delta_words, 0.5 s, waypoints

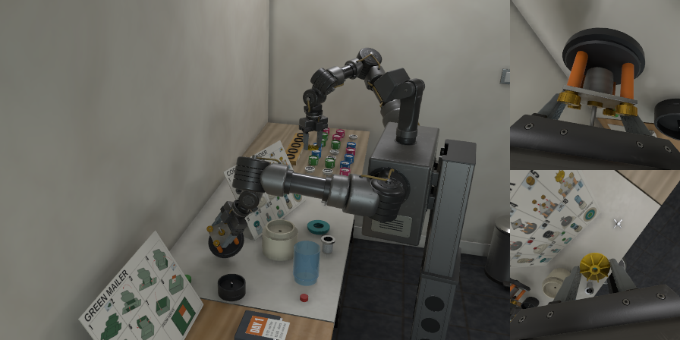R 237 770 1924, 0 100 0, 89 0 46, 53. L -126 971 1559, -54 83 13, 41 40 -82, 84. Base. Camera 1092, 0 42 91, 100 0 0

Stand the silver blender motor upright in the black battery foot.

R right 1 tipaway 0 close 5 L left 25 away 5 tipnear 23 cw 6 tipleft 10 close 10 B500500500
